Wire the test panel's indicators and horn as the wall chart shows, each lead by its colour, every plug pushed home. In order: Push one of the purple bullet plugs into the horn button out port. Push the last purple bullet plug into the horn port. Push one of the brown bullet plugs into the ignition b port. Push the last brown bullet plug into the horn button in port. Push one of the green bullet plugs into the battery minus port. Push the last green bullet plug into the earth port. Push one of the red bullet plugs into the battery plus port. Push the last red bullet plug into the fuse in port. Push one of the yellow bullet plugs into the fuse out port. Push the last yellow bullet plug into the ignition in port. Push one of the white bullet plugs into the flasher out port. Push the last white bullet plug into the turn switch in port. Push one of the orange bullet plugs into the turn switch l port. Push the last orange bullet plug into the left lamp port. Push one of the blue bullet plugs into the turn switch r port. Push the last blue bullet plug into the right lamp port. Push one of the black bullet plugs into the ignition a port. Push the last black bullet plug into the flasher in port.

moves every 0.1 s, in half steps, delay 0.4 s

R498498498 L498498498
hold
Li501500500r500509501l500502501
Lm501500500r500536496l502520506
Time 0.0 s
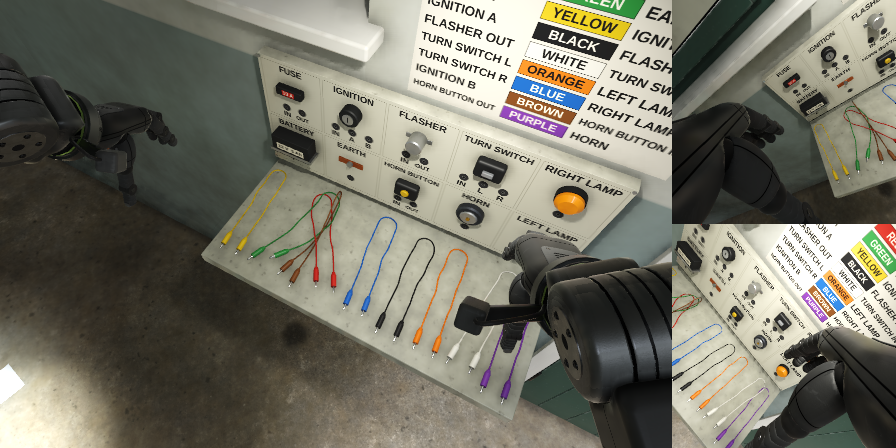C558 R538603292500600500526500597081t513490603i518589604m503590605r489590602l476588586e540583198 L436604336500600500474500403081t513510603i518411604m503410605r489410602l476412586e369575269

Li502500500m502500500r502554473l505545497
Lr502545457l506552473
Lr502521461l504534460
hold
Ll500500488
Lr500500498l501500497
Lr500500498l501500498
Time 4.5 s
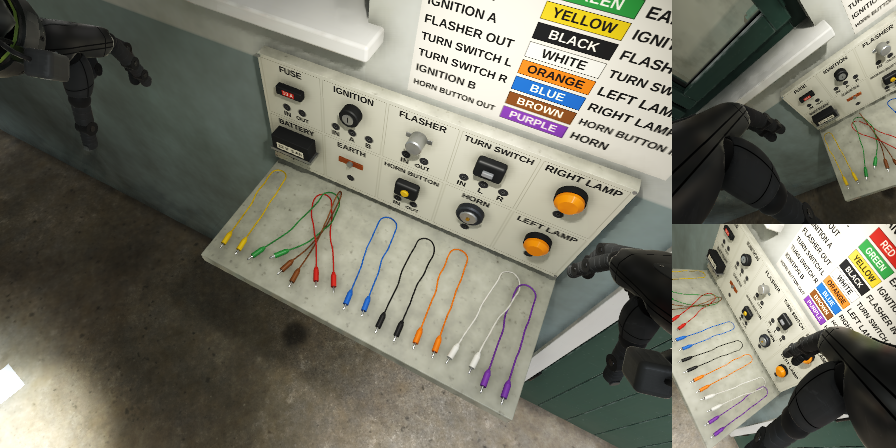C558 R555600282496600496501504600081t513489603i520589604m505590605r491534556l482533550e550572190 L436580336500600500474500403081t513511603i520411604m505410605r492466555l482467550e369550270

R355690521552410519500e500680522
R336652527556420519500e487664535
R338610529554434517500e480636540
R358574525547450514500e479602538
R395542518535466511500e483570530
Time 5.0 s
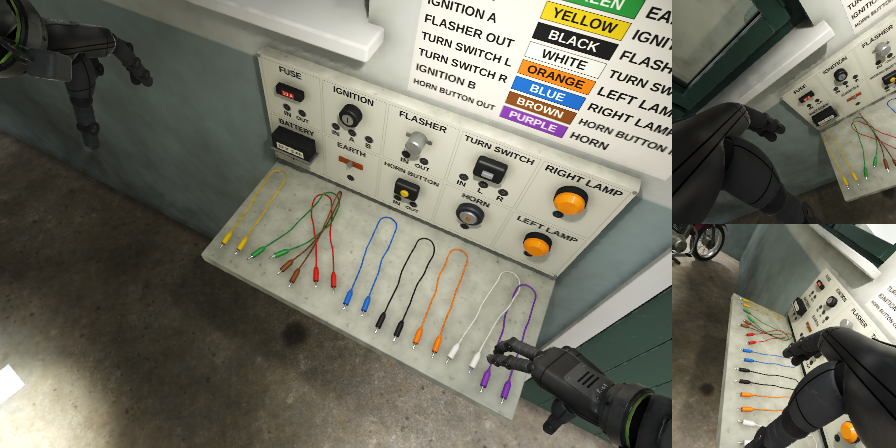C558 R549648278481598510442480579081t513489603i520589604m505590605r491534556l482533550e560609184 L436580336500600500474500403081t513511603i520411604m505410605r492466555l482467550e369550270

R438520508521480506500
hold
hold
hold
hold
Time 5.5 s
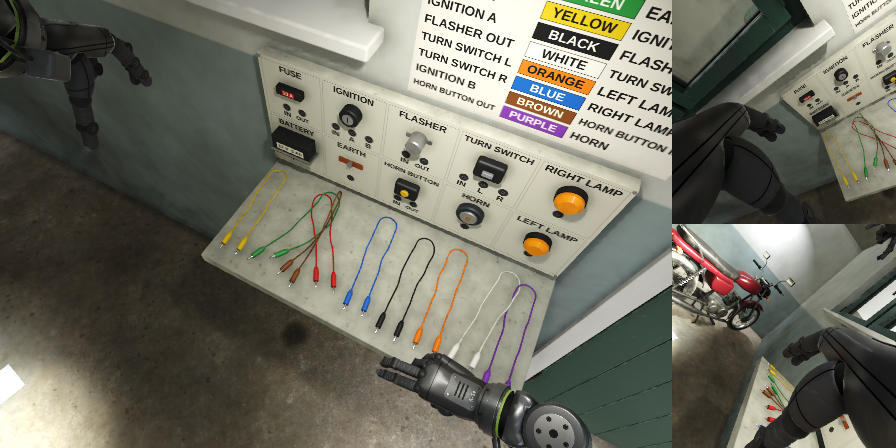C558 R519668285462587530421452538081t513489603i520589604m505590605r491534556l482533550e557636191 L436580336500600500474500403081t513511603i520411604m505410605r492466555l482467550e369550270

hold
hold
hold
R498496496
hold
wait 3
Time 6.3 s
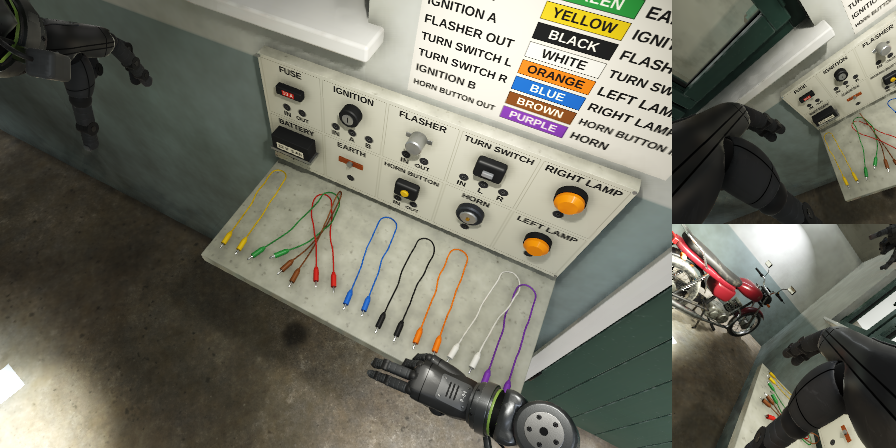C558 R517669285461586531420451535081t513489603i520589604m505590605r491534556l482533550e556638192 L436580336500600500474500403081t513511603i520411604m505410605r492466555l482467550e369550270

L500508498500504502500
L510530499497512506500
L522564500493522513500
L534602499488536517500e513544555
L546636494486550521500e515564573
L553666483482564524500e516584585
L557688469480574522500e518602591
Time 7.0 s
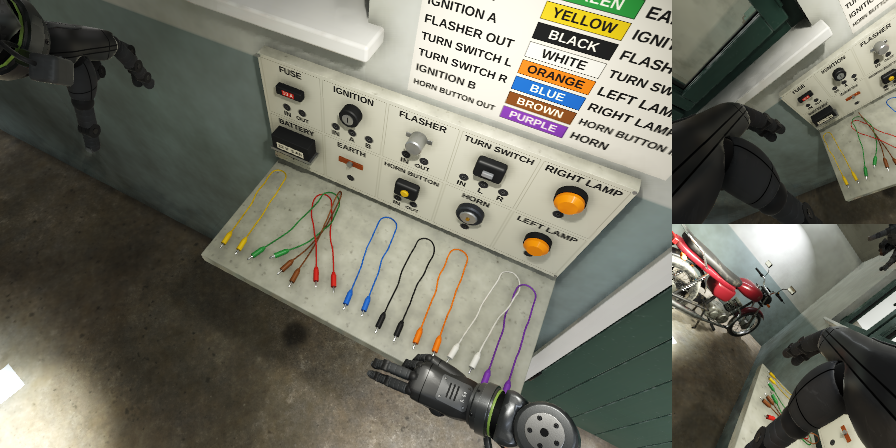C558 R517668284461587531420451535081t513489603i520589604m505590605r491534556l482533550e556638191 L436581336498600500472499404081t513511603i520411604m505410605r492466555l482467550e369551270

L560702450480584518500e518622591
L560708432479590512500e516642587
L556704415480594504500e511662577
L553694399482594496500e506670562
L546676389485590485500e504676546
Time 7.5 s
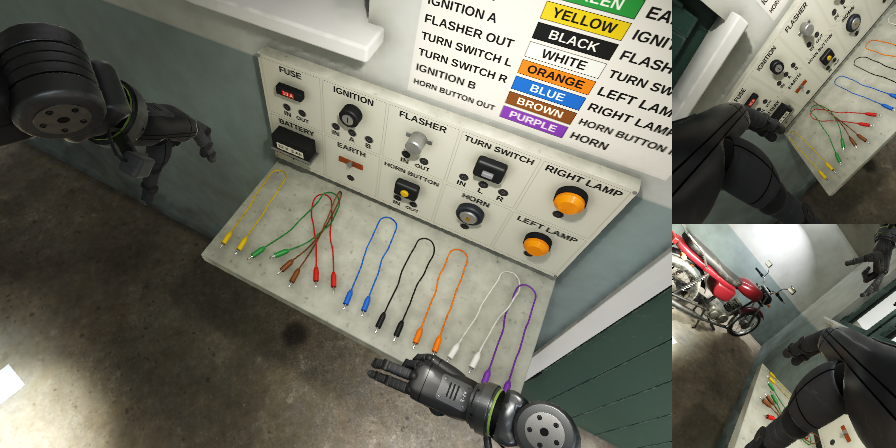C558 R517668285461587531420451535081t513489603i520589604m505590605r491534556l482533550e556638191 L446610334481598492441482422081t513511603i520411604m505410605r492466555l482467550e373564285

R496498498 L542656386486584479500e499674528
L534632388489576473500e491668511
L527608395493564468500e490652497
L522586406495554468500e485638485
L517566420497542470500e484618479
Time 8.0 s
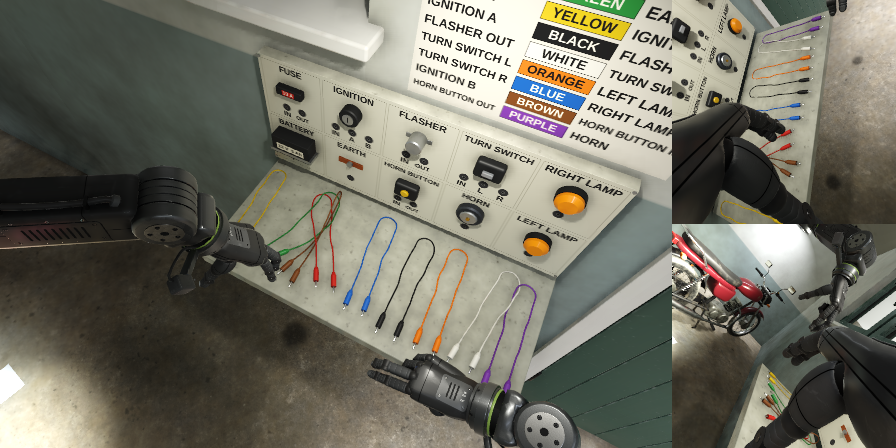C558 R517668285461587531420451535081t513489603i520589604m505590605r491534556l482533550e556638191 L458652317473596496406472478081t513511603i520411604m505410605r492466555l482467550e375596300

L510550437498532476500e488592479
L506534455500522482500e490568481
L503518472499512488500
L501508486499506494500
hold
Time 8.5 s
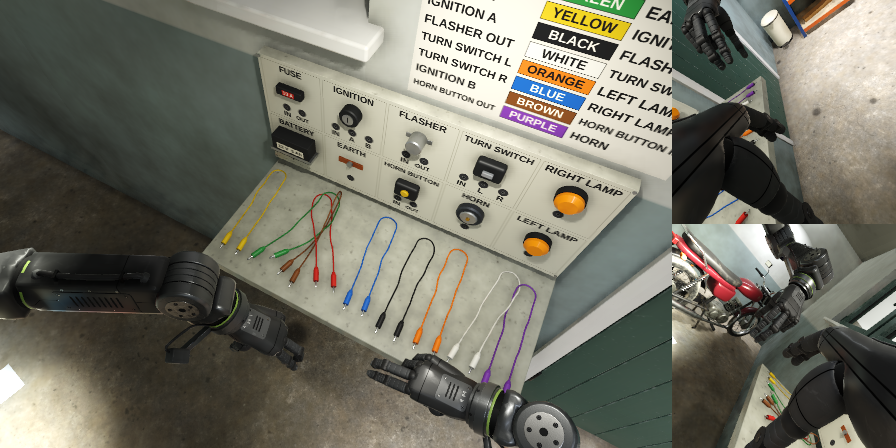C558 R517668285461587531420451535081t513489603i520589604m505590605r491534556l482533550e556638191 L465675296491600500403492524081t513511603i520411604m505410605r492466555l482467550e373626300

hold
hold
hold
hold
L496498496
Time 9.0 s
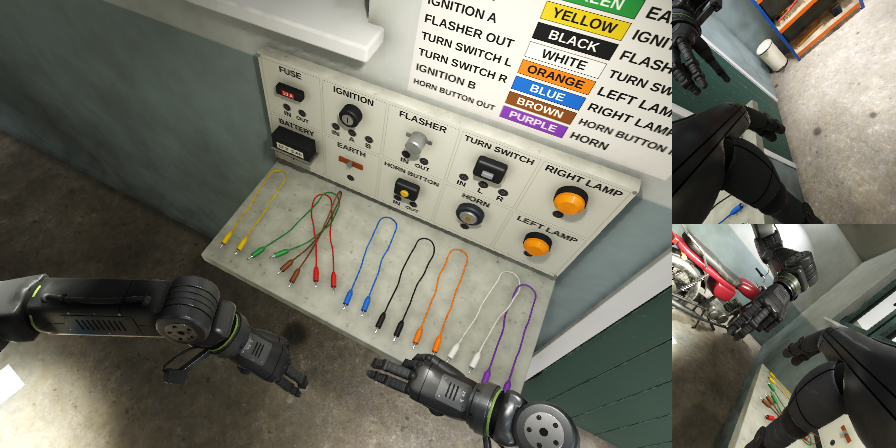C558 R517668285461587531420451535081t513489603i520589604m505590605r491534556l482533550e556638191 L467679290500600500406500534081t513511603i520411604m505410605r492466555l482467550e372635297

hold
hold
L496498498
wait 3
B502498498
B508491494
B516482489
B524474484
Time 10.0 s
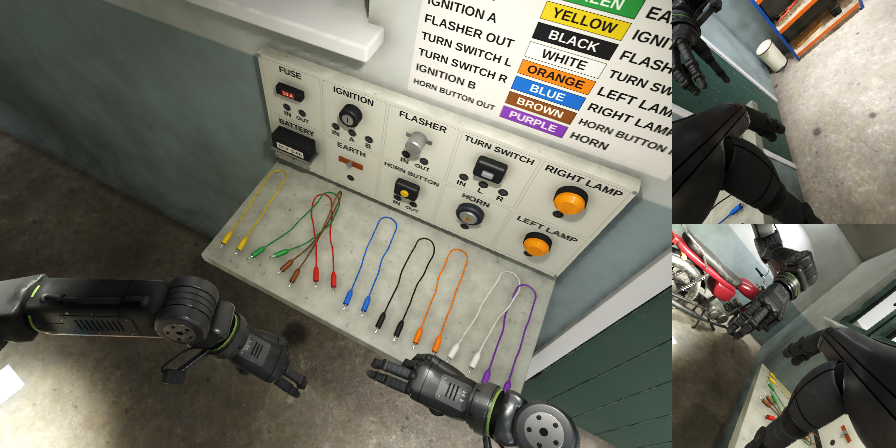C558 R517668285461587531420451535081t513489603i520589604m505590605r491534556l482533550e556638191 L466679290500600500406500534081t513511603i520411604m505410605r492466555l482467550e371635297

B531466479
B536460475
B540455472
B543452470
B544450469
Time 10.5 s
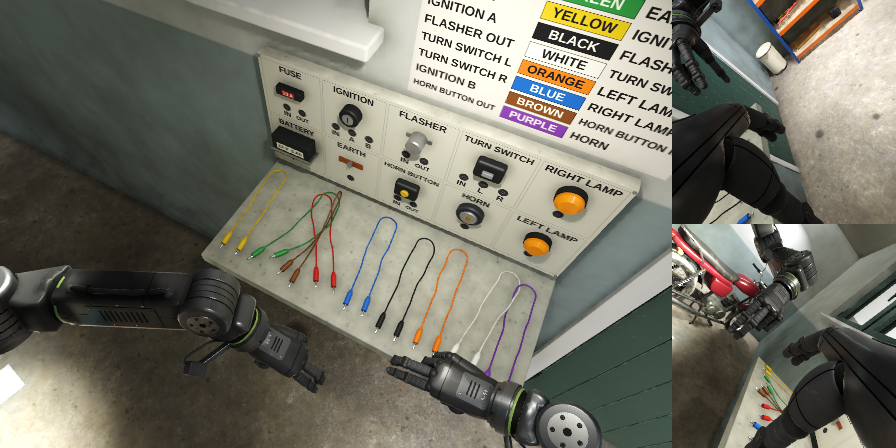C558 R527668286462587532421451538081t513489603i520589604m505590605r491534556l482533550e564638192 L476679293500600500407500537081t513511603i520411604m505410605r492466555l482467550e383635303

B543451469
B542453471
B539457473
B534463476
B527470481
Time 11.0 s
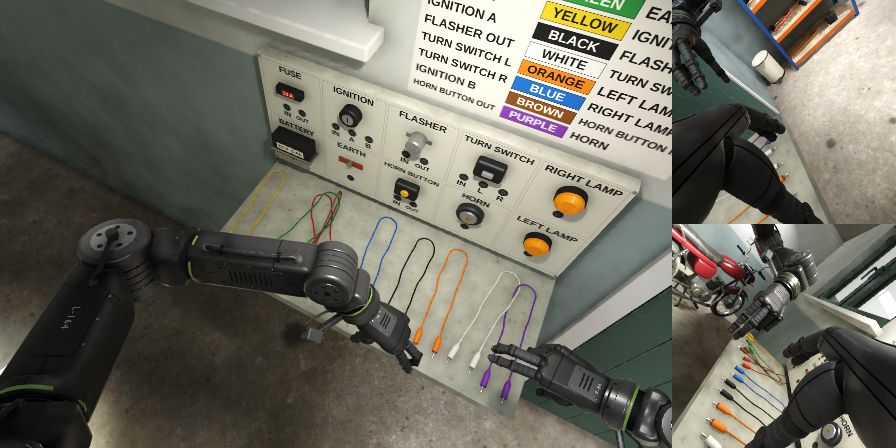C558 R566668289465587536426451546081t513489603i520589604m505590605r491534556l482533550e592638191 L516679301500600500411500546081t513511603i520411604m505410605r492466555l482467550e423635321

B520477486
B513486491
B506494496
hold
hold
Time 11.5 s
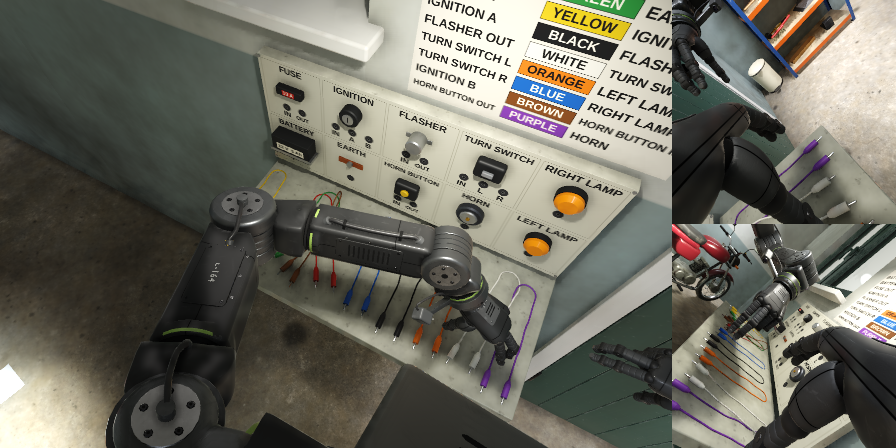C558 R601669288469586539430451552081t513489603i520589604m505590605r491534556l482533550e617638188 L553679305499600500416500554081t513511603i520411604m505410605r492466555l482467550e461635333

hold
hold
hold
hold
hold
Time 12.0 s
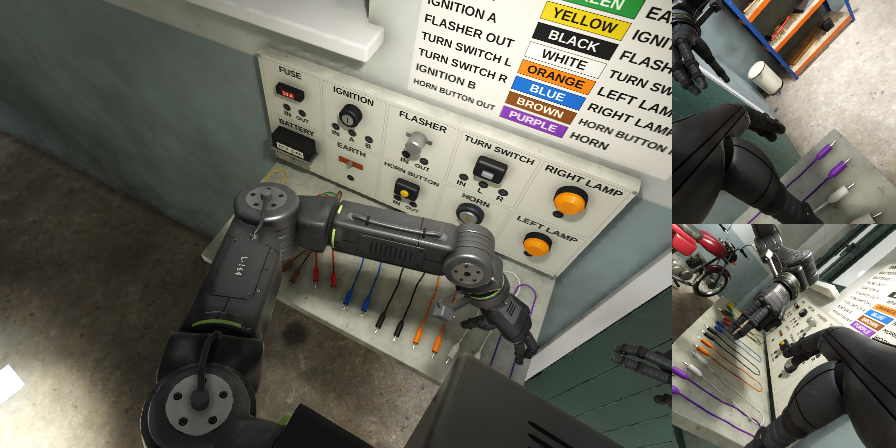C558 R606668287470587540431451553081t513489603i520589604m505590605r491534556l482533550e622638187 L558679305500600500417500556081t513511603i520411604m505410605r492466555l482467550e467635335

Ri500499500 L496500498i500501500
R494504501t500506501i500491501m500494500 L498514498t500494501i500509501m500506500
R494510501500502500500t500511501i500486501m500488500 L498534498t500489501i500514501m500512500
R490514503500506500500t500512501i500486501m500488500 L498562500t500488501i500514501m500512500
R488516503500510500500t500512500i500488500m500488500 L498586500t500488500i500512500m500512500
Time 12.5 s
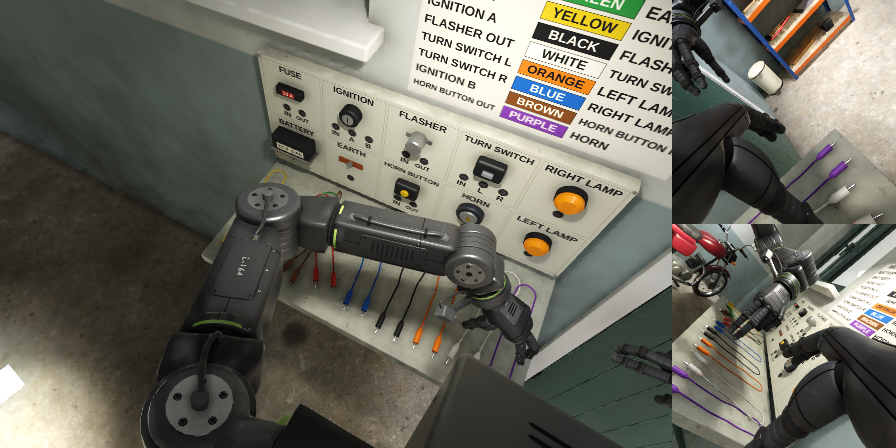C558 R606668287469586540431451553081t513489603i520589604m505590605r491534556l482533550e622638188 L559679305500600500417500556081t513511603i520411604m505410605r492466555l482467550e468635335

R488516503500512498500t500512500i500489500m500488500 L498594500t500488500i500511500m500512500
R488516503500512498500t500512500i500490500m500488500 L498588498t500488500i500511500m500512500
R490512501500510498500t500513500i500488500m500488500 L498568498t500487500i500512500m500512500
R492510501t500511500i500494500m500488500 L496548498t500489500i500505500m500512500
R494504501502504500500t500509500i500494500m500495500 L496526498t500491500i500506500m500505500
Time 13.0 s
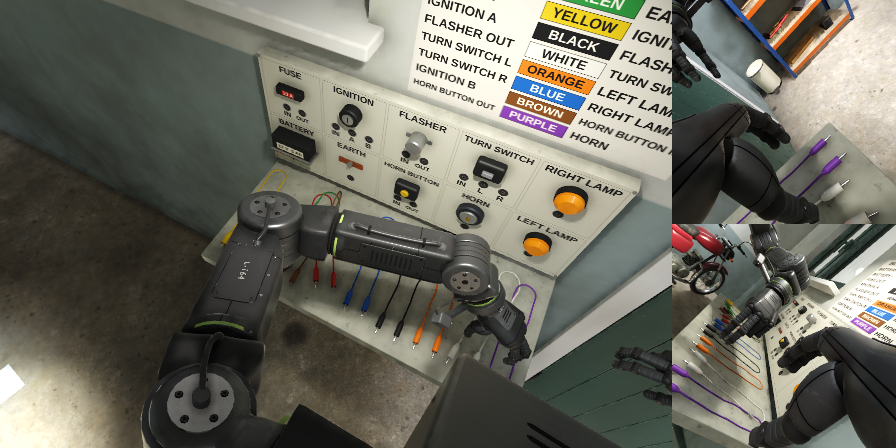C558 R605670288470586541433451555060t513502605i520572606m505576605r491534556l482533550e621639187 L559688305500600500417500556060t513498605i520427606m505424605r492466555l482467550e468639333

Rt500503500m500495500 Lt500497500m500505500
Rt500503500 Lt500497500
R498500498500500500500t500503499i500497499m500496499r500500499 Lt500497499i500503499m500504499
Rt500502500i500499500m500499500r500500499 Lt500498500i500500499m500501500
Rr501500500
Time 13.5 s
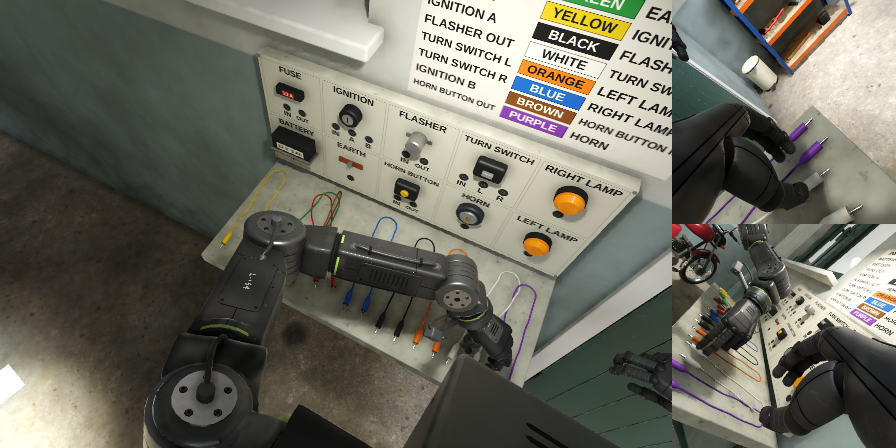C558 R604673289474587542436452560027t513519605i520559606m505559605r491534556l482533550e621638186 L559702305500600500417500556027t513481605i520441606m505441605r492466555l482467550e468646330

Rr500500501 L498504500i500499500
L500512500
L500524500
L500532502500502498500
L500540502
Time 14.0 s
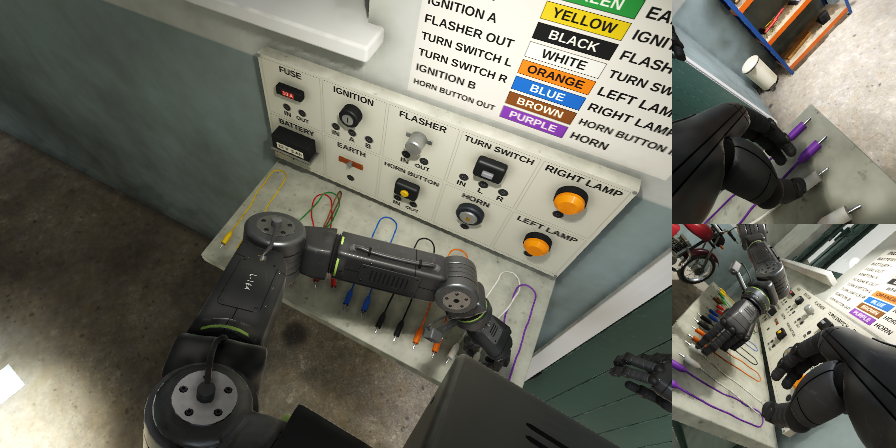C558 R604674289474587543436451560021t513523604i520556606m505556605r492534555l482533550e621639185 L559702305500600500417500556021t513477604i520444605m505444605r492466555l482467550e468647330

L500540500
L500538498e509510493
L498528498e508506495
L498518500t500494500i500504501m500505500
L498510500
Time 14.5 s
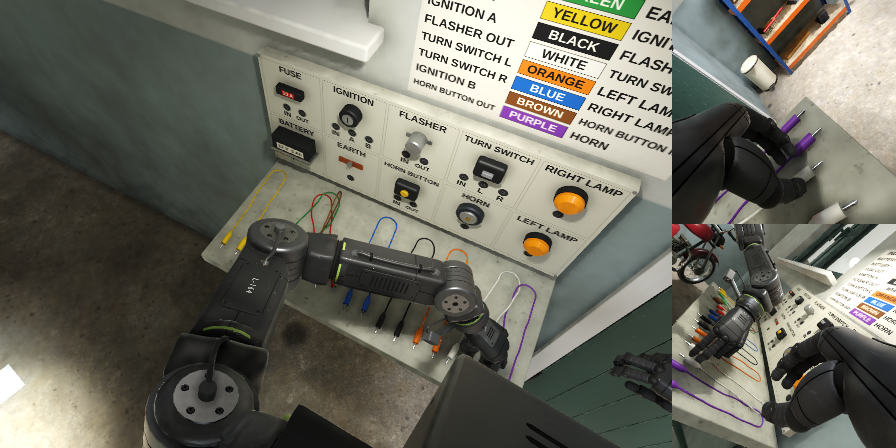C558 R604674289474587543436451560021t513523605i520556606m505556605r492534556l482533550e621639185 L559708305500600500417500556021t513478605i520444605m505444605r492466555l482467550e469649328

L498506500i500505500m500505500
Lt500495500i500507500m500506500
Lt500495500i500506500m500505500
Lt500498500i500506500m500501500
Lt500495498i499502498m500502498
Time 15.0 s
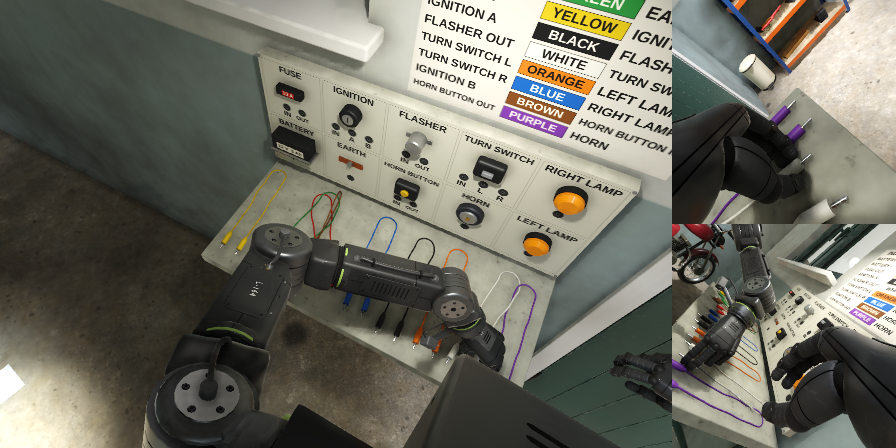C558 R604674289474587543436451560021t513523605i520556606m505556605r492534556l482533550e621639185 L559714305500600500417500556013t513473605i520447606m505448605r492466555l482467550e470651327

Lt501490496i499504497m500504497r500500498l500500499
L496496498t501485494i499505497m500507497l500500498
L498486498i499506498m499506498r500500497l501500498
L498476498t501487496l501500498
L498466498t501488496m499507497r500500498l501500498
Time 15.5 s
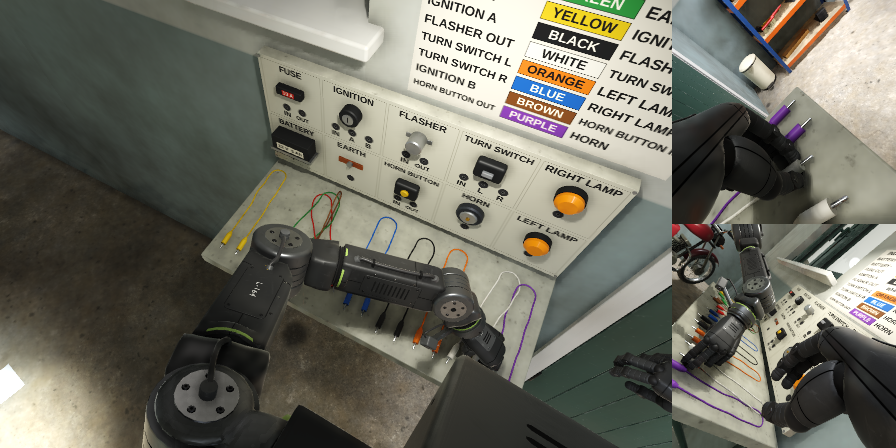C558 R604674289474587543436451560021t513523605i520556606m505556605r492534556l482533550e621639185 L559714305500600500417500556009t513472605i520451606m505451605r492466555l482467550e470651327

L502452496r500500498l500500498
L507436489
L520436478500494500500r500500498l500500498
L533452465500488500500
L540486458500484500500r500500498l500499498
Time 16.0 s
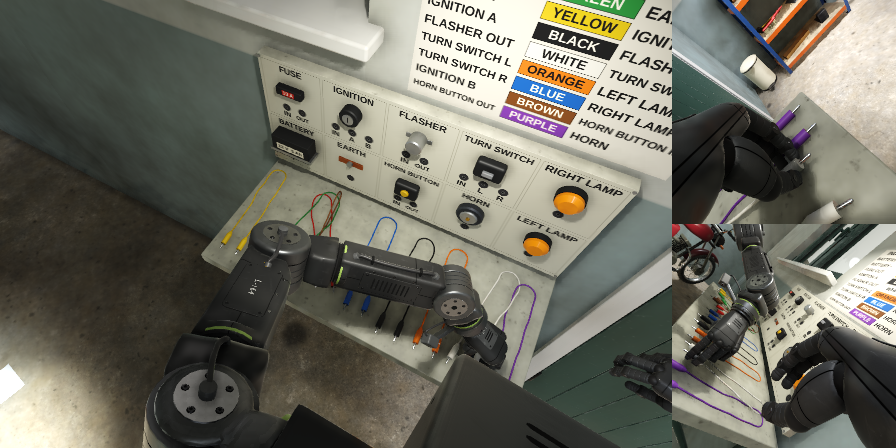C558 R604674289474587543436451560021t513523605i520556606m505556605r492534556l482533550e621639185 L559710305501600500417500556007t513470604i520451605m505451606r492466552l483467547e470650328

L537526461500488500500
L526554472500492500500
L514562483r500499499l500499499
L505554489
L499538494
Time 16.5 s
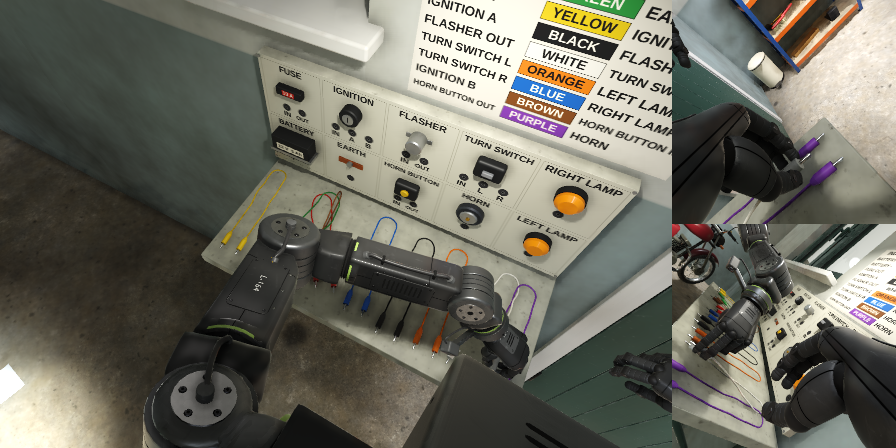C558 R604674289474587543436451560021t513523605i520556606m505556605r492534556l482533550e621639185 L564701301500600500415500552007t513470604i520451605m505451605r492466550l482467544e474647329

L498524496t501494498i499504499m500503498
L498514498t499500500i500501500m500501500r500501500
Lt500501500i500499500m500499500l500501500
Lt500501500i500498500m500497501
R498498500 L498498500t500501500i500497500m500496501
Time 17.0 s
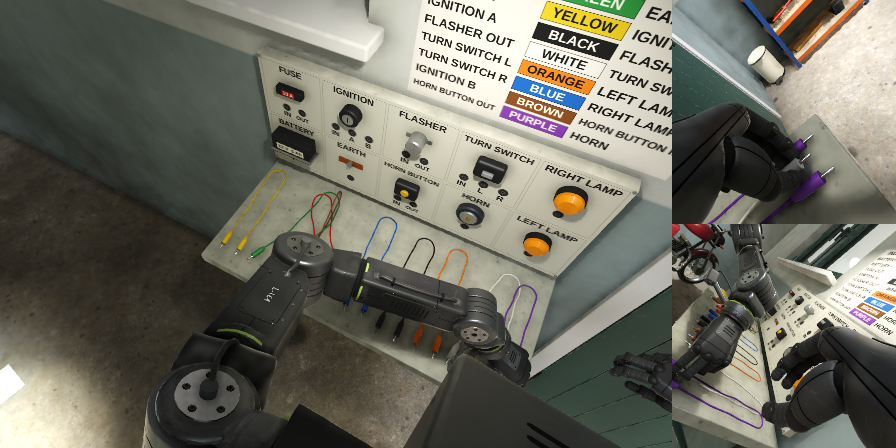C558 R604674289474587543436451560021t513523605i520556606m505556605r492534556l482533550e621639185 L568712297500600500413500549007t513470604i520451605m505451605r492466548l482465543e478653325

L498492500t500502500i500496500m500495501
L498482500t500505500i500493500m500491501r500500503l501501502
L498468498t500504500i500495500m500493500l501501504e501482512
L496460498i500498500m500497500r500499505
L496456498
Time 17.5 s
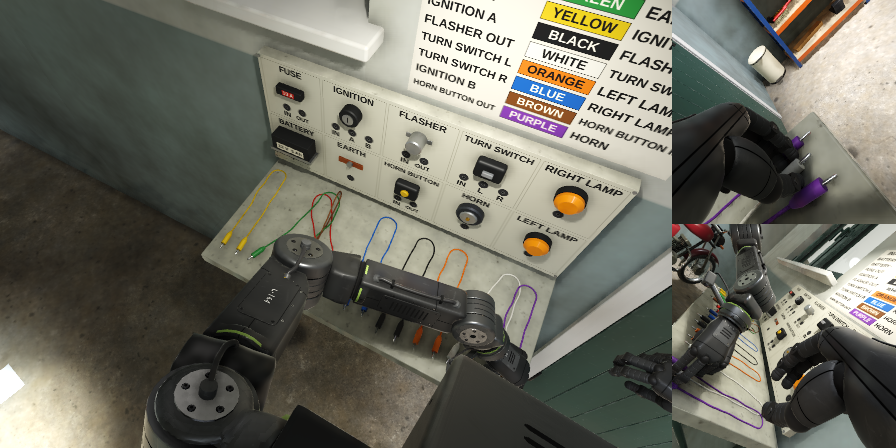C558 R604674289474587543436451560021t513523605i520556606m505556605r492534556l482533550e621639185 L568713297500600500413500549012t513473605i520449606m505450605r492467548l481466543e478653324

L498458500l500500501
L498464500r500500502l500500501
L498476500l500500501
L498486498l500500501
Lr500500501l500500501
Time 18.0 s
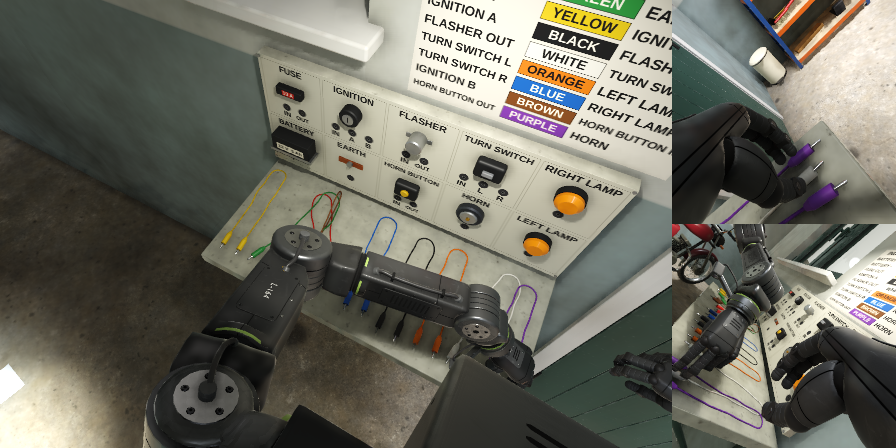C558 R604673289474587543436451560021t513523605i520556606m505556605r492534556l482533550e621639186 L568706297500600500413500549021t513477605i520444606m505443606r492466553l482467547e478650326

Ll500500501
Ll500500502
hold
L498500498
L505502489
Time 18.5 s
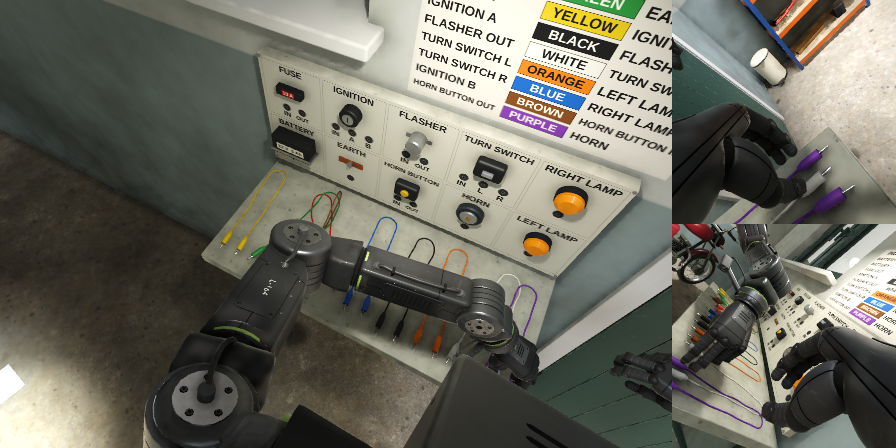C558 R604674289474587543436451560021t513523605i520556606m505556605r492534556l482533550e621639186 L568703297500600500413500549021t513478605i520444606m505443606r492466555l482467548e478648327

L512506481
L520518472
L521532470
L516546476
L511550485
L503544492
L500532496t500496500i500503500m500504500
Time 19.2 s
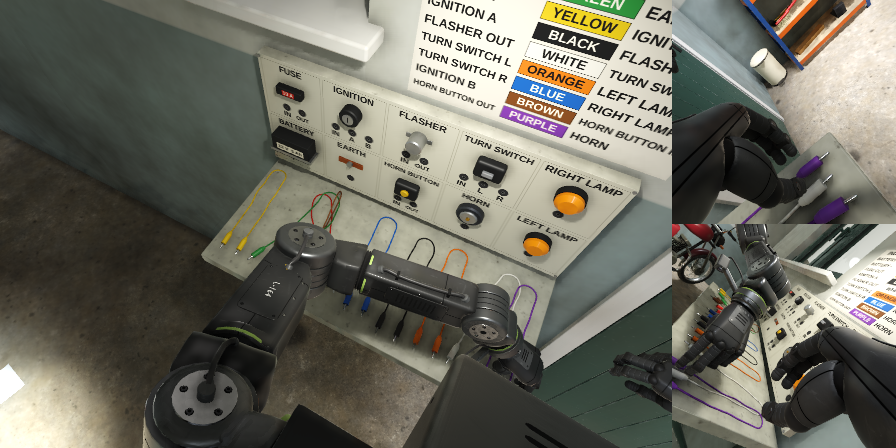C558 R604674289474587543436451560021t513523605i520556606m505556605r492534556l482533550e621639186 L570704294500600500413500549021t513478605i520444606m505443606r492466555l482467550e480649326

L498520498t500494500i500506500m500506500
L498510498m500506500
L498504498t500495500i500506500m500506500
Lt500494500i500506500m500506500
Lt500493499i500506499m500506499
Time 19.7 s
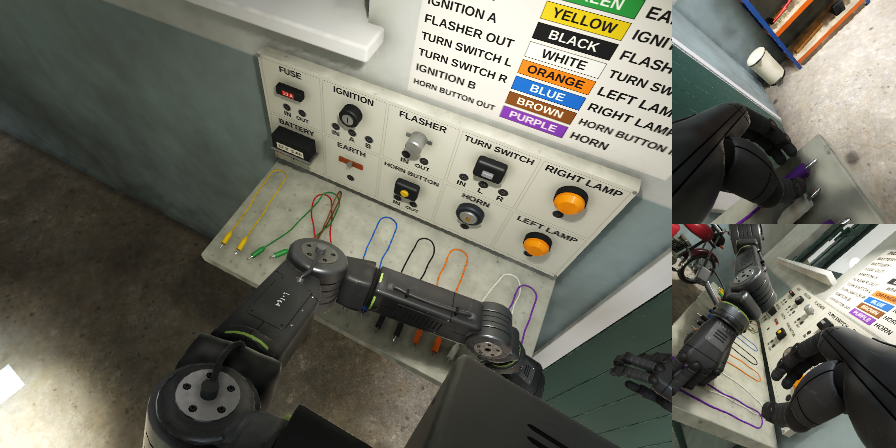C558 R604674289474587543436451560021t513523605i520556606m505556605r492534556l482533550e621639186 L573713291500600500413500549020t513477605i520444606m505444606r492466555l482467550e483654322

Lt500496499i500502499m500502499
Lt501491497i499503499m500503498l500500499
Lt501486495i498505498m500505497r500500497l501500498
Lt502483495i498506498m500506497
Ll501500498
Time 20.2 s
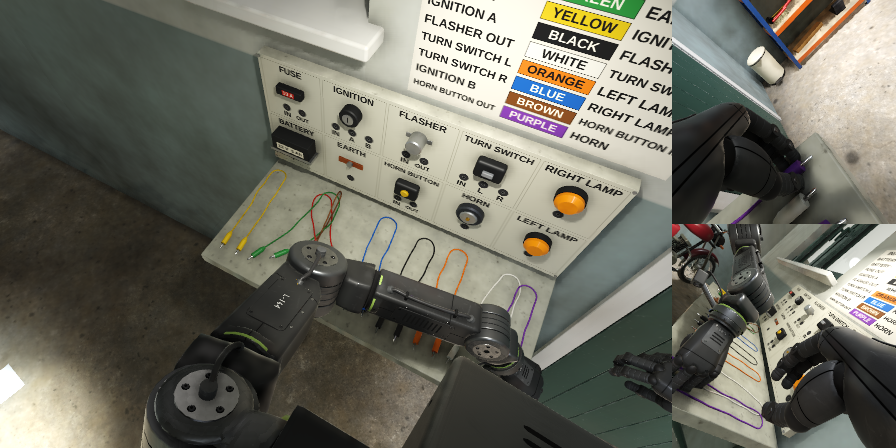C558 R604673289474587543436451560021t513523605i520556606m505556605r492534556l482533550e621639186 L573714291500600500413500549009t512473606i520452606m505452606r492466555l482467550e483654322

Li499507498r500500498l501500498
Lm499506497r500500498
L498496498r500500498l500500498
L498484498
R492500501 L500464500502502498500r499500498l500500498
